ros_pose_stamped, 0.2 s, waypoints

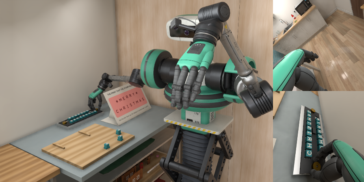R -104 -793 41, 0 1 -100, 89 -46 0, 20, tips 16 24 125, 24 56 126, 6 61 126, -10 40 66, -22 39 59. L 562 248 494, 0 0 -100, -100 0 0, 96, tips 15 12 123, 21 -106 124, 4 -106 125, -13 -107 122, -28 -104 102. Base. Camera 1192 578 728, -75 -59 -29, -61 79 -3
right_pose: {position: {x: -0.1044, y: -0.7930, z: 0.0409}, orientation: {x: -0.853, y: -0.521, z: -0.001, w: 0.003}}
right_gripper: {position: 0.0197}
right_thumb: {thumb_x: 0.0159, thumb_y: 0.0241, thumb_z: 0.1250}
right_index: {index_x: 0.0243, index_y: 0.0565, index_z: 0.1261}
right_middle: {middle_x: 0.0061, middle_y: 0.0611, middle_z: 0.1262}
right_ring: {ring_x: -0.0102, ring_y: 0.0397, ring_z: 0.0662}
right_little: {little_x: -0.0217, little_y: 0.0386, little_z: 0.0591}
left_pose: {position: {x: 0.5616, y: 0.2481, z: 0.4944}, orientation: {x: 0.707, y: -0.707, z: 0.000, w: 0.002}}
left_gripper: {position: 0.0960}
left_thumb: {thumb_x: 0.0151, thumb_y: 0.0120, thumb_z: 0.1231}
left_index: {index_x: 0.0211, index_y: -0.1057, index_z: 0.1242}
left_middle: {middle_x: 0.0040, middle_y: -0.1062, middle_z: 0.1253}
left_ring: {ring_x: -0.0125, ring_y: -0.1069, ring_z: 0.1215}
left_little: {little_x: -0.0281, little_y: -0.1044, little_z: 0.1022}
base: {forward: 0.0000, left: 0.0000, turn_left: 0.000}

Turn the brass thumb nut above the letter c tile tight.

right_pose: {position: {x: -0.1047, y: -0.7934, z: 0.0400}, orientation: {x: -0.871, y: -0.492, z: -0.001, w: 0.003}}
right_gripper: {position: 0.0043}
right_thumb: {thumb_x: 0.0154, thumb_y: 0.0290, thumb_z: 0.1238}
right_index: {index_x: 0.0232, index_y: 0.0512, index_z: 0.1254}
right_middle: {middle_x: 0.0061, middle_y: 0.0592, middle_z: 0.1247}
right_ring: {ring_x: -0.0103, ring_y: 0.0397, ring_z: 0.0664}
right_little: {little_x: -0.0214, little_y: 0.0386, little_z: 0.0591}
left_pose: {position: {x: 0.5616, y: 0.2479, z: 0.4944}, orientation: {x: 0.707, y: -0.707, z: 0.000, w: 0.002}}
base: {forward: -0.0001, left: 0.0000, turn_left: 0.000}
